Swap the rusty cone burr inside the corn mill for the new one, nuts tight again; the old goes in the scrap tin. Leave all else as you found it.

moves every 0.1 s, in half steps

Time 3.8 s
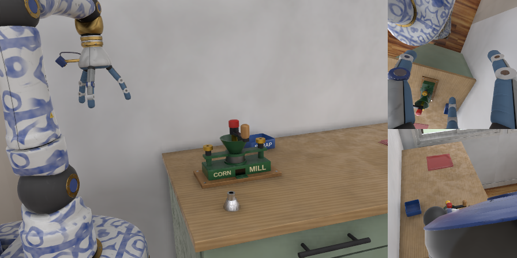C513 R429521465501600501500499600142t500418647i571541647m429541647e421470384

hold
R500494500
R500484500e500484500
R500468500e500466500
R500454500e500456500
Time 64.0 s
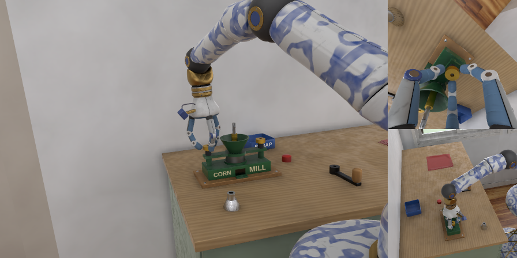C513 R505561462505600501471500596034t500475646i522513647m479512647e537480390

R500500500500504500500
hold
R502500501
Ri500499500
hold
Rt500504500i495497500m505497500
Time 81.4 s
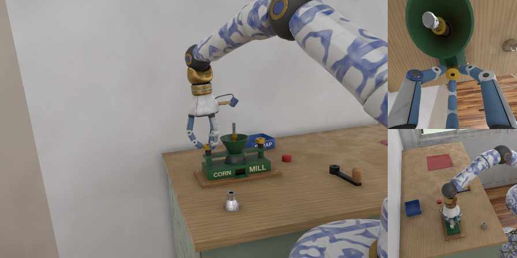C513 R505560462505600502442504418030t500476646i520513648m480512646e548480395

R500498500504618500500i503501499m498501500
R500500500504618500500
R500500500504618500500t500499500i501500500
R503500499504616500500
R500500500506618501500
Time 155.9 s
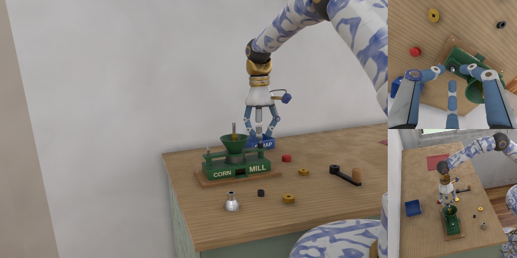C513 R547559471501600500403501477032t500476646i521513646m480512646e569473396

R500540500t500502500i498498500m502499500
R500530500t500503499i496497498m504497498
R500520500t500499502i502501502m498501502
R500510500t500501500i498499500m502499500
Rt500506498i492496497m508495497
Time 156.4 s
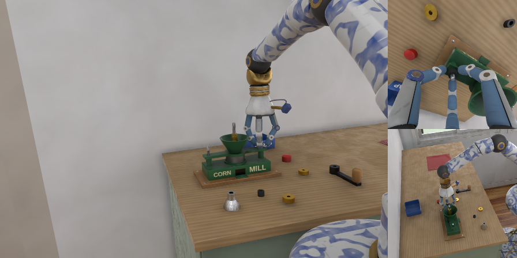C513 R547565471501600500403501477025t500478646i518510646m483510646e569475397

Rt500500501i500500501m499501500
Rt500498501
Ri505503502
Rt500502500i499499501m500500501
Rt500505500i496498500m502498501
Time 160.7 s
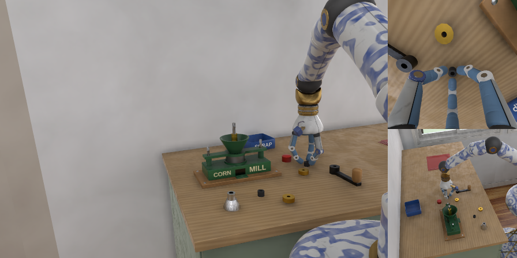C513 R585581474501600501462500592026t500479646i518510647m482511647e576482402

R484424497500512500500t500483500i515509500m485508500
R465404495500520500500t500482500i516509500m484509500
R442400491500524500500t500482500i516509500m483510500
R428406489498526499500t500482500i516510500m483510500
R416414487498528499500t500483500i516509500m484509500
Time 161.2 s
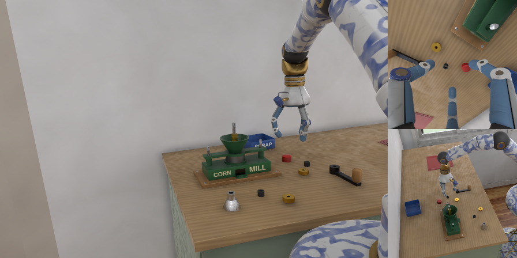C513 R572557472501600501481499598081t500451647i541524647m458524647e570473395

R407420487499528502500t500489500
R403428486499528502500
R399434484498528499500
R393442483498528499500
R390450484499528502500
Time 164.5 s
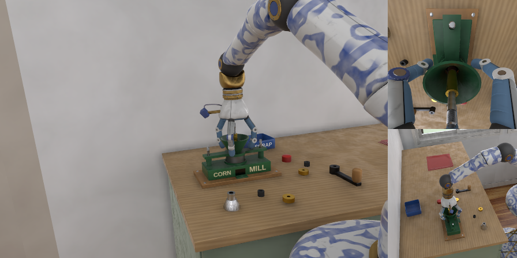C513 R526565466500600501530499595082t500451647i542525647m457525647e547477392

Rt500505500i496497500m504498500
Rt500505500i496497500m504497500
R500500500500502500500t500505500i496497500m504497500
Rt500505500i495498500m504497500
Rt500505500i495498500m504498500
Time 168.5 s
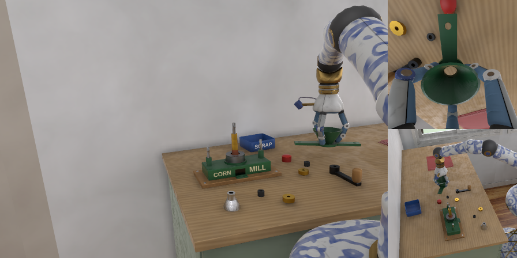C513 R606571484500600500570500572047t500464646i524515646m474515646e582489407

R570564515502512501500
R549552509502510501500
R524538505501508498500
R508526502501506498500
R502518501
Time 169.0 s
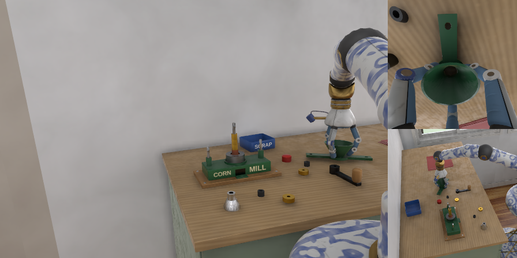C513 R615582486500600501575499566047t500464646i524515646m474515646e589500411

R500510500
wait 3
Rt500502500i494499499m505498499
Rt500501500i500500501m501500500
Rt500499500i501500500m499500500
Rt500498500i502501500m499501500
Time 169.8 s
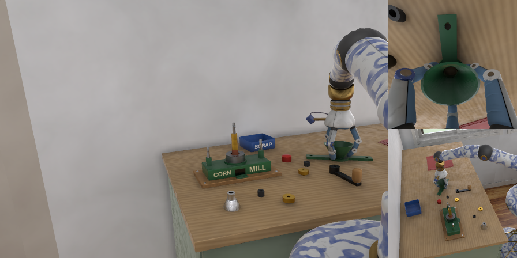C513 R615583486501600501575498566049t500462646i525515646m473516645e588500411

R501504498499502502500t500498500i502501500m498501500
Rt500498500i503502500m497502500
R500502500t500491500i513508500m488507501
Rt500484500i522513500m481511501
R500500500t500477499i523513500m474514500
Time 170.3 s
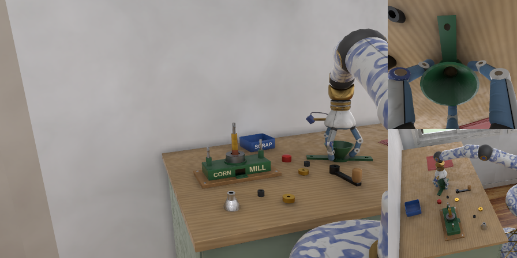C513 R615583486501600501576499566078t500448646i540524646m462522646e589501411

R501498498t500487500i514507500m475514499
R501490498t500497500m480511498
R500478500500498500500t500505501m494504500
R498468499m505497501
R500462500m509495502
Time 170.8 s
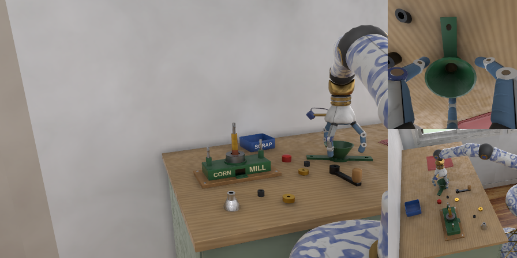C513 R615578486501600501575499566102t500443647i549528646m445532646e589499410

R500456500t500501500m508495501
R500454500
R500468500
hold
hold
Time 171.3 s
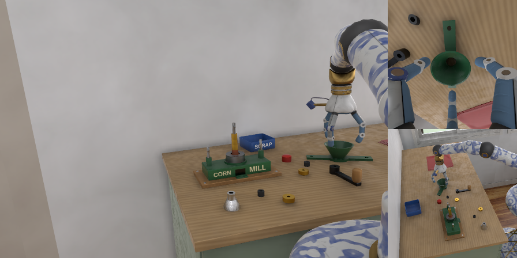C513 R615571486501600501575499566097t500444647i549528646m451528646e589496409

hold
R484480497500476500500t500502499i494497500m505497500
R462460491500452500500t500508499i490494500m510494500
R434448485500440500500t500509500i489494500m511494500e461448480
R413446479500438500500t500508500i489494500m511494500
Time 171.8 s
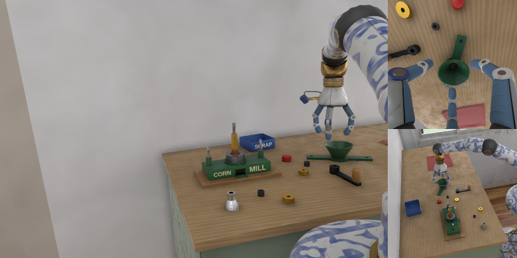C513 R606563484501600501549499587077t500452646i540523646m460523646e585489406

R398446477500438500500t500509500i490494500m510494500
R393448474500436500500t500511500i490494500m510494500
R390452475497434501500t500511500i490494500m510494500
R388454475497432501500t500511500i490494500m510494500
R388458475500430500500t500511500i491495500m510495500
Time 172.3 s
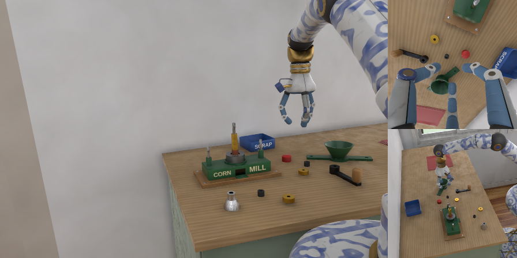C513 R577550477501600501490499600044t500467646i525514646m475514647e573475397

R388460475500430500500t500511500i496498500m504498500
R388462475498432499500t500504500i496498500m504498500
R387462476497432501500t500504500
R387466474499434502500t500502499i496497498m505497498
R388468475500436500500t500501500i499499500m501499500
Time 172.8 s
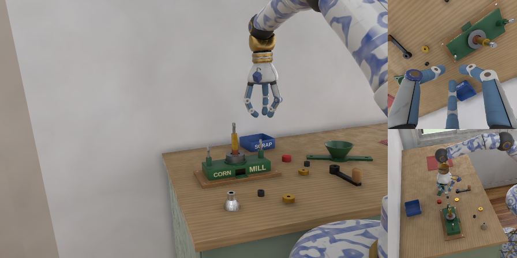C513 R547540471501600501434500575029t500476646i519511646m481511646e563470391

R393476474500438500500t500501499i498499499m502499499
R400484478499438502500t500504499i494497498m505497498
R423498484499440502500t500500501i500500501m500499500
R450508490500446500500t500502500i497498499m503498499
R477508494500466500500t500499501i504502502m496502502
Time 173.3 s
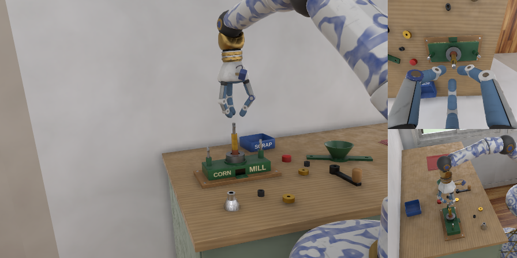C513 R526539466501600501405501531024t500478646i517510645m483509645e556471390

hold
hold
hold
R501518503
R499540502
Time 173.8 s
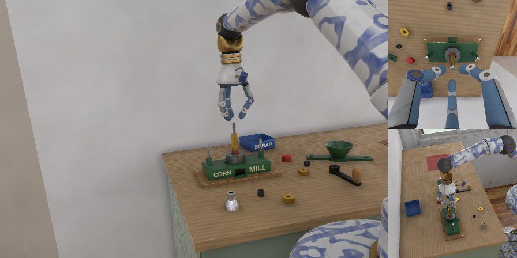C513 R526541466501600501404500529029t500477646i520511647m480511647e556471391

R499560502
R500568500
R500566500
R501556498
R501538498
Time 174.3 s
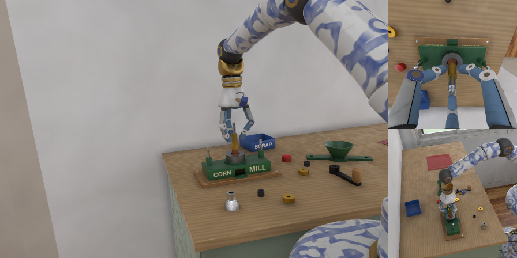C513 R526558466501600500404501529030t500477646i520511647m480511647e556474393

R500522500
R500510500
R500504500
hold
hold
Rt500505500i495497500m505498500
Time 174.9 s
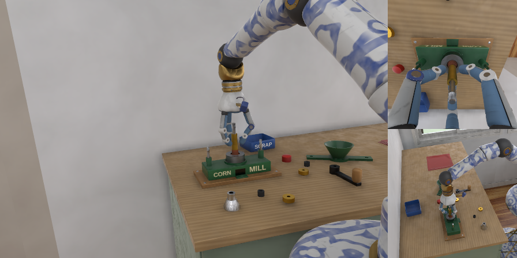C513 R526560466501600501404500529029t500478646i520511647m480511647e555475394

hold
Rt500505500i495497500m505498500
R500500500500502500500t500505500i495497500m505497500
Rt500505500i495497500m504497500
Rt500505500i495497500m505497500
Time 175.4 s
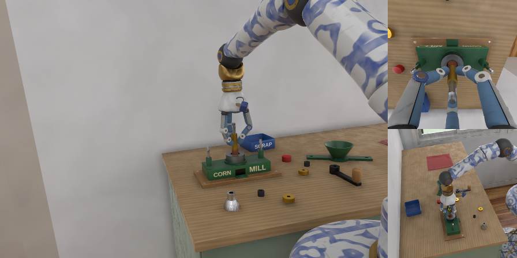C513 R526560466501600501405500530015t500485647i513508648m487508647e555475394

Rt500499500i499500500m503498500
Rt500504498i493496496m506497497
Rt500509495i488493492m511494493
Ri489493494m510494494
R503496499
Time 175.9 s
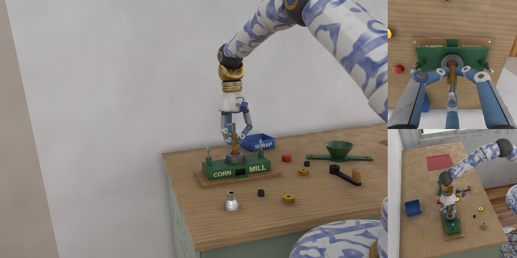C513 R526560466501600501405500530012t500485646i512507647m488507647e555475394

R503484499m509495495
R500466500
R500442500
R500422500
R500412500
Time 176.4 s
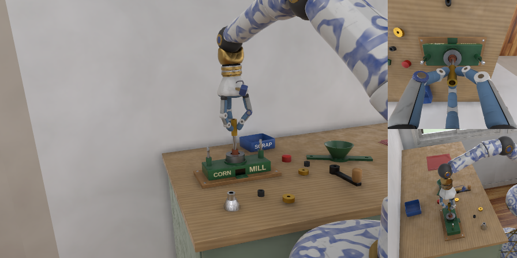C513 R526546466501600501405500530012t500485646i512507647m488507647e556472391

R503414499t500509496i489492493m510494494
R510436493500502500500t500510495i487492492m511493493
R521466483500504500500t500511495i486491492m512492493
R538508467498506499500
R552546454498506499500i487491492
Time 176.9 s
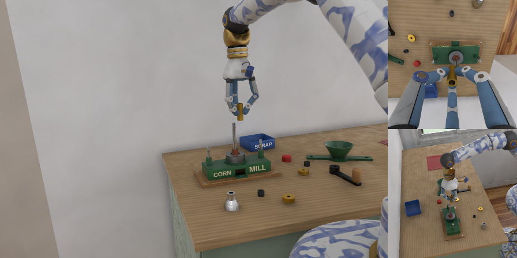C513 R532538461501600501406500533012t500485646i512507647m488507646e559467386

R560572446500506500500
R563586445500506500500
R563594445500506500500
R561598449498506499500
R556598451498506499500
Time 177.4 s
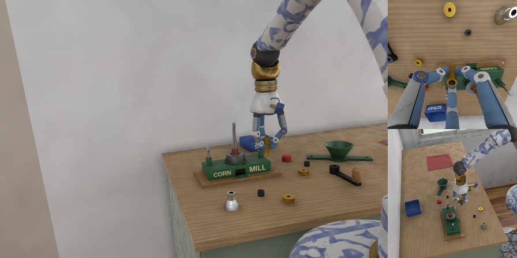C513 R548562448500600501408500538012t500485646i512507647m488507646e566459379

R549596457500506500500
R538582467500506500500
R525566479500506500500e495512515
R514544489
R504526495
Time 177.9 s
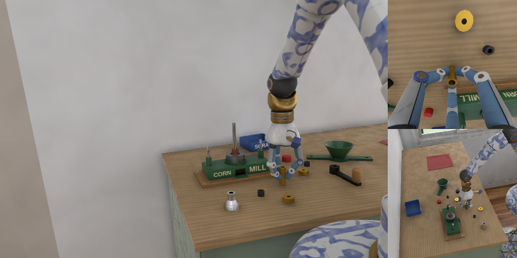C513 R556580441500600501409500542012t500485646i512507647m488507646e567462382

R500510500
hold
R500500500
Ri488490492
Rt500509496i491492494m509494495
Rt500503499i497497499m503498499
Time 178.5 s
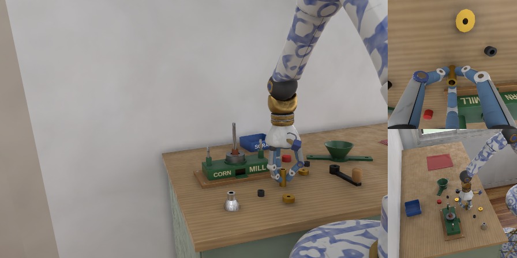C513 R556581441500600501409500542012t500485647i512506647m488507646e567462383

R500498500500502500500t500499500i500501500m499500500
Rt500499500i501501500m499501500
Rt500498499i501501499m498501499
Rt500498499i502501499
R500494500t500495500i505503500m495503500
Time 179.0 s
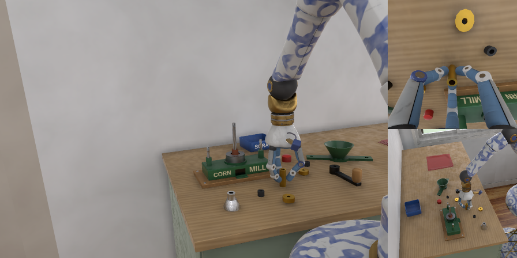C513 R556581441500600501410500543017t500483646i514508647m486508646e567462383

R500478500t500494500i506504500m494504500
R497456501
R496432503500498500500m497502500
R492418507500496500500
R477410520498494499500
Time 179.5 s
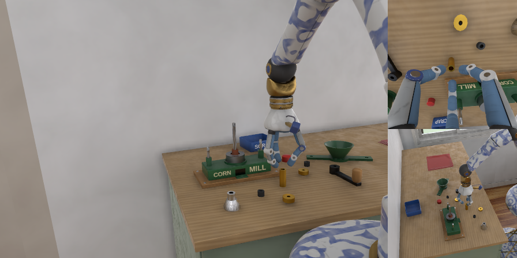C513 R555568442500600501409500542030t500477646i520512647m480512646e568458376

R460408534498494499500
R446412545500492500500
R438418553500492500500
R431426558500492500500
R427438561500494500500
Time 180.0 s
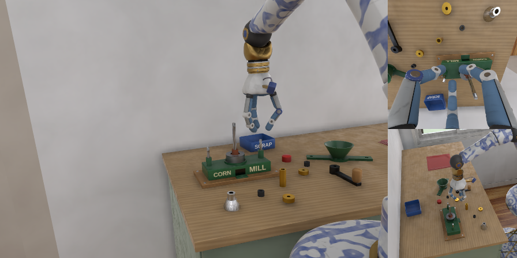C513 R541545454501600501407500536030t500477646i520512647m480512646e564460379

R430452560499494502500
R434466556499492502500
R452490542500492500500
R468510525502494501500
R485512513
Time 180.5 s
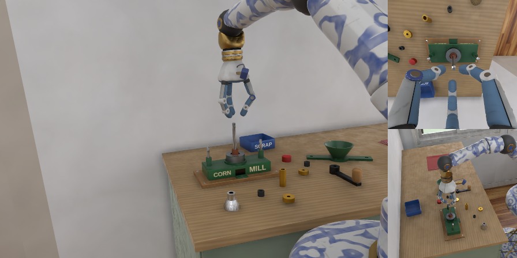C513 R527538466501600500405501530030t500477646i520512647m480512646e556471390

R496504505
R500500500500500500500
hold
hold
R500528500
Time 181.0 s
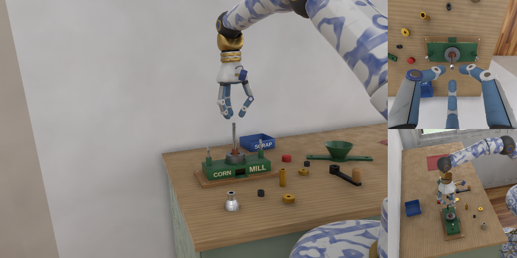C513 R526539466500600501405500530030t500477646i520512647m480512646e556471391

R500556500
R500578500
R500586500
R500588500
R501580498
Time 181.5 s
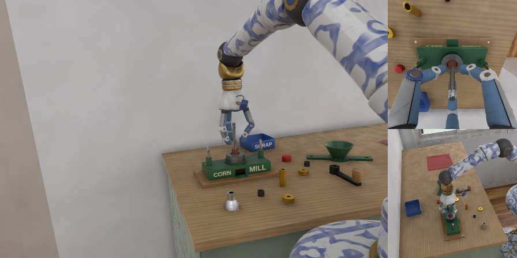C513 R526561466501600500405500530030t500477646i520512647m480512646e555475393

R501558498
R501536498
R500516500
hold
hold
Rt500504500i496498500m503498500
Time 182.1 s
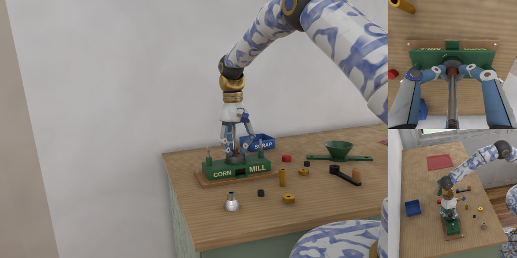C513 R526567466500600500405500530030t500477646i520512646m480512646e555477395

hold
Rt500504500i496498500
Rt500504500i496498500m503498500
R502502501500502500500t500504500i496498500m503498500
Rt500504500i496498500m503498500
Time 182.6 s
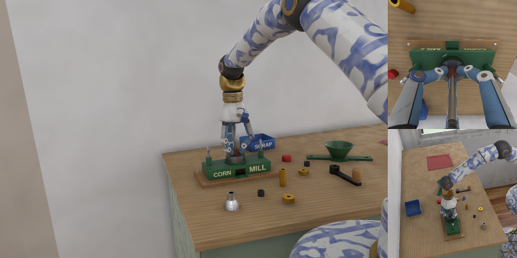C513 R526567466500600501405500530019t500483646i515509646m484509646e555477395

Rt500504500i496498500m503498500
Rt500499500i500499500m500501500
Rt500505498i493495497m507496497
Rt500510495i487491492m514492492
R500500500t500514493i482489489m518490489
R500486500
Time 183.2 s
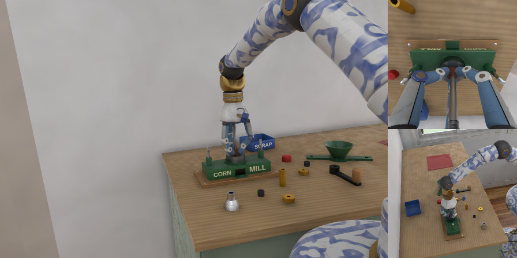C513 R526567466500600500405500531014t500485646i513508646m487507646e555477395

R499468502
R500442500
R500420500
R500404500
R500402500
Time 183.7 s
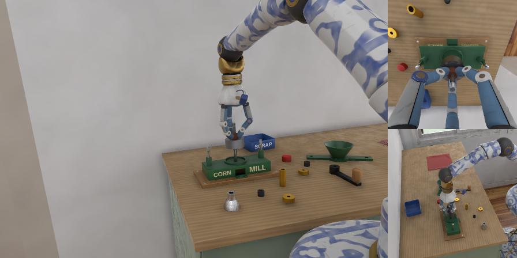C513 R526552466500600501405500531014t500485646i513508646m487507645e556473392

R500404500
R503408499500502500500
R507424494500510500500
R517444488500522500500
R539478474500532500500
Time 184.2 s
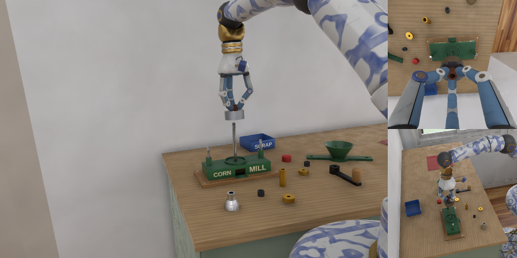C513 R528532465500600501408500538013t500485646i513507646m487507645e557469389

R559508459498538499500
R572532450498542499500
R575544449500544500500
R575552449500546500500
R573554448498546499500
